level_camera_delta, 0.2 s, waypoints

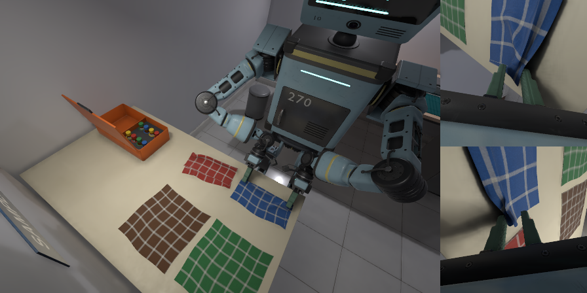R 165 797 519, -37 75 -55, -40 -66 -63, 26. L 347 798 399, -37 74 -56, 40 67 63, 26. Base. Camera 831, 4 74 67, 100 -6 0

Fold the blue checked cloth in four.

R515472522500500500511 L509489515500500499500 B500500500
